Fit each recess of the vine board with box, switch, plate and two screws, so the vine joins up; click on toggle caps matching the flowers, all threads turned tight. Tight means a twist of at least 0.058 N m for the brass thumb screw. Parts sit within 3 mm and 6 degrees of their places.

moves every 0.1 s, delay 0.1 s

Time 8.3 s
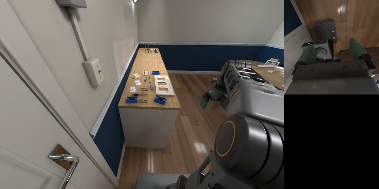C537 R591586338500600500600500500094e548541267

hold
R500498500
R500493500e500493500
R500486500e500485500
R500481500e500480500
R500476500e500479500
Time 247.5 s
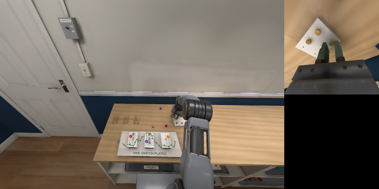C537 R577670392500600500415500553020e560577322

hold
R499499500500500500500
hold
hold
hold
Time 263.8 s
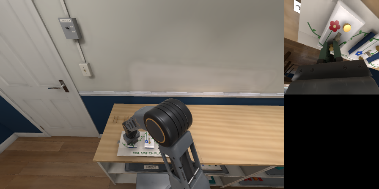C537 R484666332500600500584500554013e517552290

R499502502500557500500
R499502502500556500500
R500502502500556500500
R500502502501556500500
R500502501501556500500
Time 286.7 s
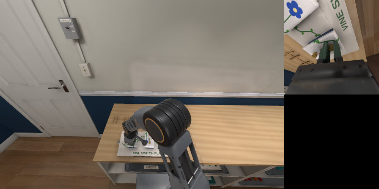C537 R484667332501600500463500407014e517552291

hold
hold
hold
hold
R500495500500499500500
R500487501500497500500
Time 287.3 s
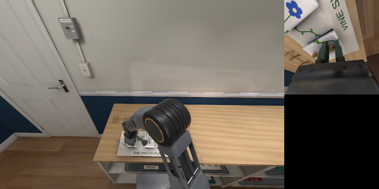C537 R484667332501600500463500407020e517552291

R500486502500486500500
R500493504500468500500
R500498505500454500500
R501500506500447500500
R501500506499445500500
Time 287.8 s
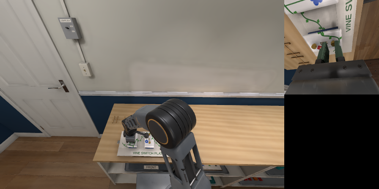C537 R484663333501600501506500400020e519551289

R501501507499445500500
R500500507500444500500
R500500506500444500500
R501500506500444500500
R501500506499445500500
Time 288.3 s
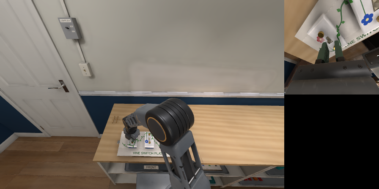C537 R484663337501600501590500456020e519552291

R500500506499445500500
R500500507500444500500
R501500507500444500500
R501500506500445500500
R500500506500445500500
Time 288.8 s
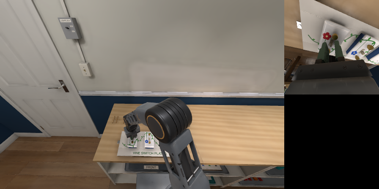C537 R484663340501600500582500557020e518553293

R500500506500444500500
R500500506500445500500
R500500507500445500500
R501500507500445500500
R501500506500444500500
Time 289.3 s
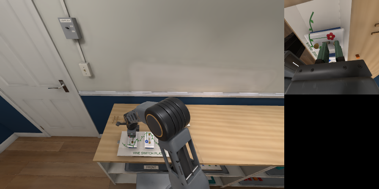C537 R484663344500600500491500600020e518554295

R500500505500448500500
R500500505500452500500
R500505504500465500500
R501512502500482500500
R500512501500494500500
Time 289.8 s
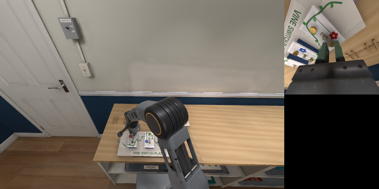C537 R484663347500600500416500554020e518555297

R500506500
R500501500500500500500
hold
hold
R500499500500500500480
hold
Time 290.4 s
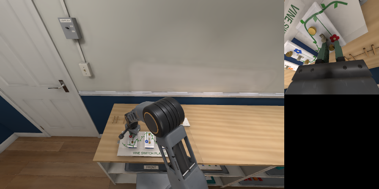C537 R484667347500600500413500549020e517557298

hold
hold
hold
hold
R500501500500512500500
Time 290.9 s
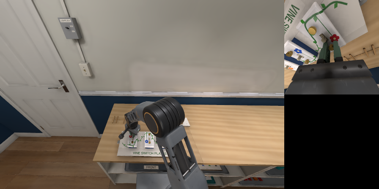C537 R484667347500600500413500549014e517557298

R500501500500535500500
R500502500500550500500
R500502500501554500500
R500502500501555500500
R500502501500555500500
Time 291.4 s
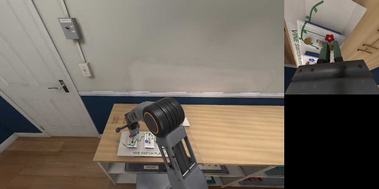C537 R484667347500600500461500592014e517557298

R500502501500555500500
R500502501500555500500
R500502501500555500500
R500502501501555500500
R500502501501555500500
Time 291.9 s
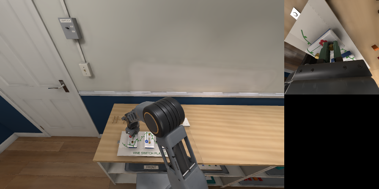C537 R484667347500600500559500580014e517557299

R500502502500555500500
R500502502500555500500
R500502502501555500500
R501502502501555499500
R501502502501555500500
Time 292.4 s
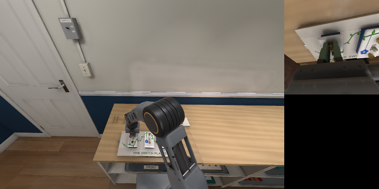C537 R484667347500600500599500489014e517557299

R501502502501555500500
R501502502500555500500
R501502501500555500500
R501502501501556500500
R500502501501543500500
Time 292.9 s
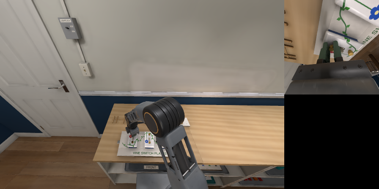C537 R484667347500600500540500409014e517557299

R500502501500521500500
hold
hold
R499502501500500500510
R499502501500500500506
hold
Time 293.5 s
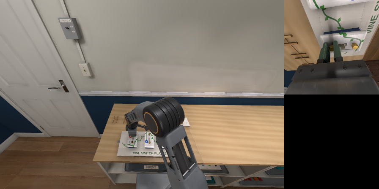C537 R484667347500600500503500400014e517557299

hold
R500499500
R501490500
R502482501500498500500
R510480503500489500500
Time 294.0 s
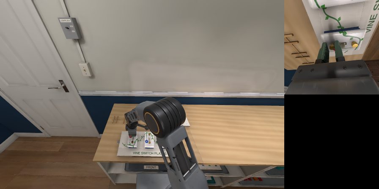C537 R484664347500600500503500400020e517556298

R520482506500479500500
R532490510500467500500
R540500512500458500500
R543505513500453500500
R544506513500452500500
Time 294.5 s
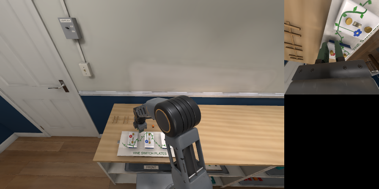C537 R500659352500600500557500418020e525552296

R544505513500452499500
R544505513500452499500
R544505513500452500500
R544506514500452500500
R543506513500453499500
